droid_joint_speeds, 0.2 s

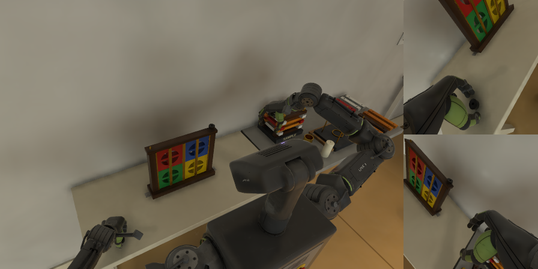R joints 138 82 -104 118 97 -81 23, 396 -333 1062, 1 0 -100, 97 26 1, 50, tips 15 14 125, 24 79 125, 7 79 125, -10 41 66, -21 39 60. L joints 82 92 -104 129 61 -37 24, 366 320 782, 0 0 -100, -91 41 0, 42, tips 15 -19 124, 24 -75 125, 6 -75 125, -10 -41 66, -22 -40 59. Torso joints 319. Base. Camera -190 346 1736, 64 -40 -66, -49 -87 5

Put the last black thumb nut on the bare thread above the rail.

[0.00, 0.00, 0.00, 0.00, 0.00, 0.00, 0.00, 0.48, 0.000, 0.000, 0.000, 0.000, 0.000, 0.000, 0.000, 0.000, 0.000, 0.000, 0.000, 0.000, 0.000, 0.000, 0.000, -0.04, -0.02, -0.03, -0.02, -0.07, 0.05, 0.04, 0.56, 0.000, 0.000, 0.000, 0.000, 0.000, 0.000, 0.000, 0.000, 0.000, 0.000, 0.000, 0.000, 0.000, 0.000, 0.000, 0.000, 0.000, 0.000, 0.00]
